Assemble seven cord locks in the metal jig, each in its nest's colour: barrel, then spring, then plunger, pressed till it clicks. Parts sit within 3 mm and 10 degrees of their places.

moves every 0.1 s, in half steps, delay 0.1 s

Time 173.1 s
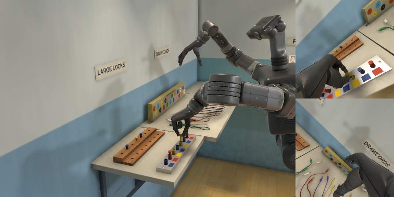C516 R557564646500600500404500529096t515488623i521606624m504606625r487607622l472604602e632561677 L529626541497600501591503459002t516465624i517443625m507455562r490457556l478458551e553554454

L500508497
L501508499
L501508499
L501510499
L501510499
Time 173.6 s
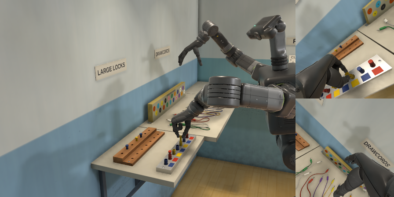C516 R557564646500600500404500529096t515488623i521606624m504606625r487607622l472604602e632561677 L529628540496600502591504459002t516465624i517443625m507455562r490457556l478458551e552555453

L501510499
L501508499
L501510499
L501510499
L501512499
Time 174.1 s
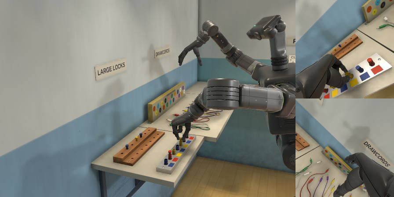C516 R557564646500600500404500529096t515488623i521606624m504606625r487607622l472604602e632561677 L529631540496600502591504459001t516465624i517443625m507455562r490457556l478458551e552557454

L500514497500500500500
L500514497
L502514496
hold
hold
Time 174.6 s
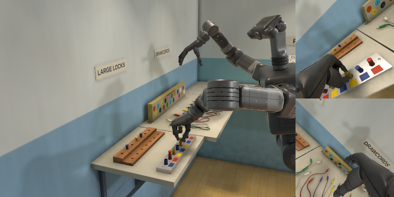C516 R557564646500600500404500529096t515488623i521606624m504606625r487607622l472604602e632561677 L529631540496600503591505459001t515465624i517443625m507455562r490457556l478458551e551558454

hold
L502502496t501493498i500506498e500494503
L503494497t500498500i500502500e504488502
L501494499t500501500i500499500
Lt500501500i500499500
